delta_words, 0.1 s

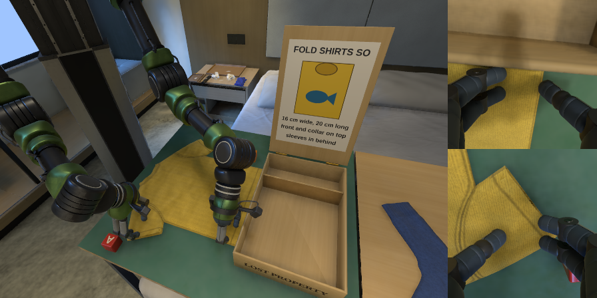R -288 573 339, 0 100 0, -37 0 -93, 32, tips 0 -25 146, 12 24 147, -12 24 147. L -27 573 312, 0 100 0, -37 0 -93, 32, tips 0 25 145, 12 -24 147, -12 -24 147. Base. Camera 607, -5 66 75, 100 7 0

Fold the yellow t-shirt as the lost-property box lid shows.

R right 1 down 8 tipaway 0 open 1t500500500i500500500m500500500 L right 1 down 8 tipaway 0 open 1t500500500i500500499m500500499 B500500500
